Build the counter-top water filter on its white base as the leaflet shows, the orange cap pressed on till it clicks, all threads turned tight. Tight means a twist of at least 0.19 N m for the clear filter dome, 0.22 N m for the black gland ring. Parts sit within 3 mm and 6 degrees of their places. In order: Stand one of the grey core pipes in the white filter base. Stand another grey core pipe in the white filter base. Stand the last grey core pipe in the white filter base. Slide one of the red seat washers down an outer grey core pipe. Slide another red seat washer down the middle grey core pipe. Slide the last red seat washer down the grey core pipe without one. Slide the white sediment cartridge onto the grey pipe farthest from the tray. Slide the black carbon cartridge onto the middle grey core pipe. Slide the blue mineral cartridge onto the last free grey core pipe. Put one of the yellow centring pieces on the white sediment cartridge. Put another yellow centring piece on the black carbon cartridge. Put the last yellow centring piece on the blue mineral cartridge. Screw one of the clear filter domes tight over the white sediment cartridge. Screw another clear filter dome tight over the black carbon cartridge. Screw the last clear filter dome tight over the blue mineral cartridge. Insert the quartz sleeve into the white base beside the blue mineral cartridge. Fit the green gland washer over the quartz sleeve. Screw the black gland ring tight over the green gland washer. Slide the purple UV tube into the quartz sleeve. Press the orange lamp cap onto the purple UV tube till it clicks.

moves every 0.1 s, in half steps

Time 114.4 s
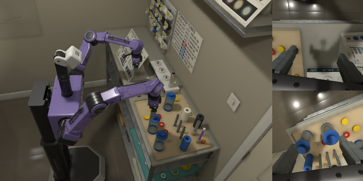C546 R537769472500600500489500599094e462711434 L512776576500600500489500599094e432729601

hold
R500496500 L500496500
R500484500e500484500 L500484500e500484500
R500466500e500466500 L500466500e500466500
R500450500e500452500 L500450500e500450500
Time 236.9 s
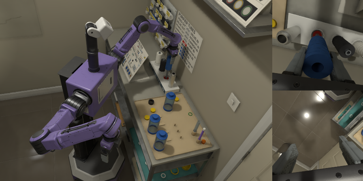C546 R483742386500600500540500592094e409726386 L583784616499600500464499593052e518687585

L500566500
L500574500
L500578500
L498576499
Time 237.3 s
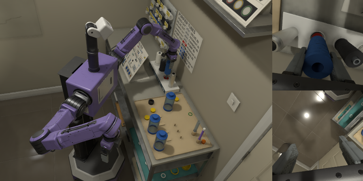C546 R483742386500600500540500592094e409726386 L583795616499600500464499593052e523691587

L498566499
L498554499
L500540500
L497530501500500500529
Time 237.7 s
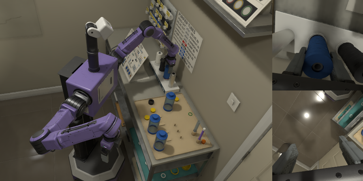C546 R483742386500600500540500592094e409726386 L583808616499600500464499593052e527696588

L500516500
hold
hold
hold
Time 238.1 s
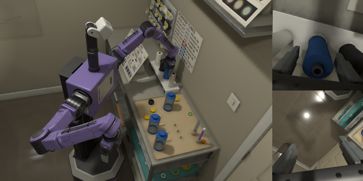C546 R483742386500600500540500592094e409726386 L583810616499600500464499593081e528698589

hold
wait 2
L500476500
L500450500
L498422499
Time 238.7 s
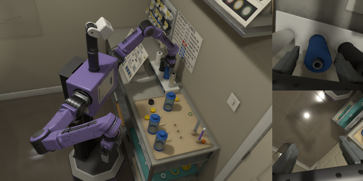C546 R483742386500600500540500592094e409726386 L583805616499600500463499593081e527696588

L497410497
L492416480
L485434457500500500500
L471468423500502500500
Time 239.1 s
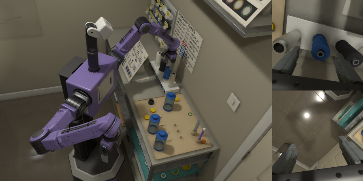C546 R483742386500600500540500592094e409726386 L581790611500600500463500593081e520688584

L462498394500504500491
L453530375
L451550370500504500490
L451564370
